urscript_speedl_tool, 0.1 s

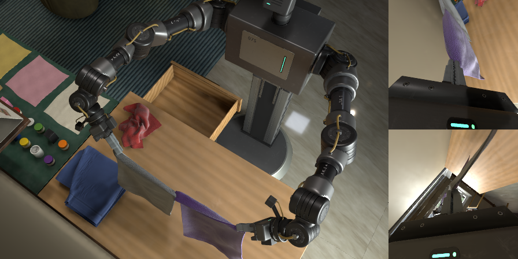R -292 1170 523, 47 66 -59, 5 65 76, 3. L 115 1169 256, -73 66 19, 68 65 34, 3. Base. Camera 2482, -2 89 46, 100 3 0

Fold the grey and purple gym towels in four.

speedl(in_tool([0.000, 0.000, 0.000, 0.00, 0.00, 0.00]), a=5) # right
rq_move(255) # right
speedl(in_tool([0.000, 0.000, 0.000, 0.00, 0.00, 0.00]), a=5) # left
rq_move(255) # left
set_base([0.000, 0.000, 0.00])
